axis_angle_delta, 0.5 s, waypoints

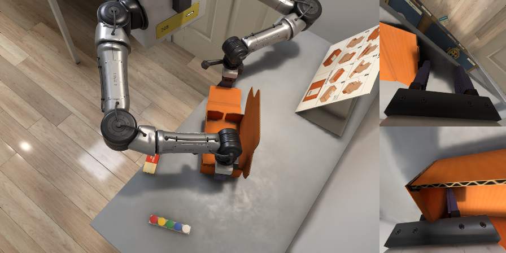R 598 -236 879, 13 -14 -98, -66 73 -20, 19. L 329 63 881, 0 0 -100, -67 75 0, 52. Base. Camera 758 -595 1893, -32 35 -88, 66 75 6

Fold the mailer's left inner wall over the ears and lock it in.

right position: -0.5 0.0 -1.6; rotation: 0.35 0.13 0.93 0.3; gripper: 1.4
left position: 1.4 -1.8 2.5; rotation: 0.28 0.63 0.73 0.5
base: 0.0 0.0 0.0
